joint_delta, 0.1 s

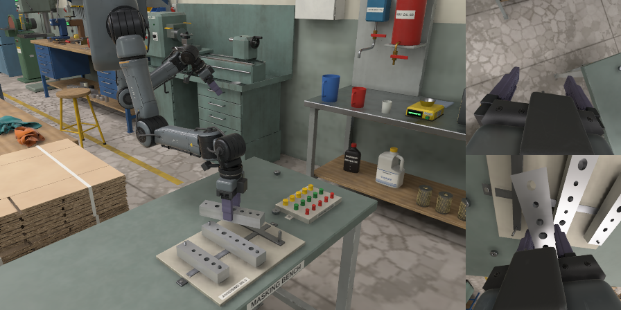R joints 4 8 57 91 6 -100 -23, 269 -628 916, 0 0 -100, -64 -77 0, 42. L joints -9 -5 4 135 -45 -92 38, 429 202 1085, 57 0 -83, 0 -100 0, 94. Torso joints 577. Base. Camera 11 -1596 1526, 24 89 -39, 96 -27 -2

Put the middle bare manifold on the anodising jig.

R541547422427577511648486 L500501499500500501502500 B500500500
